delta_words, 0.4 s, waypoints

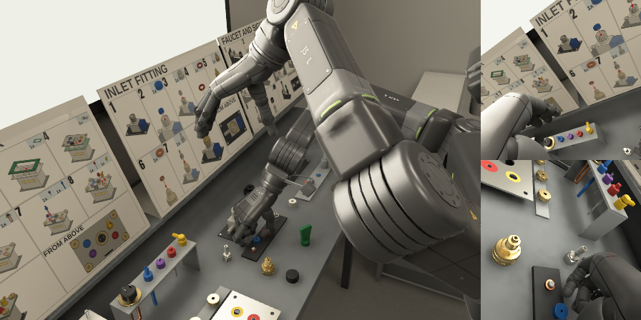R -3 633 689, 0 100 0, -87 0 -49, 15, tips 17 26 106, 17 68 107, 6 43 75, -9 40 66, -21 39 60. L -21 288 601, 0 100 0, 97 0 -23, 96, tips 15 12 123, 21 -106 124, 4 -106 125, -13 -107 122, -28 -104 102. Base. Camera 638, -3 51 86, 100 6 0

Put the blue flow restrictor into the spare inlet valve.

R left 1 down 3 away 1 tipaway 0 open 1t501500500i500500500m500500501r500500500l500500500 L right 0 tipaway 0 B500500500
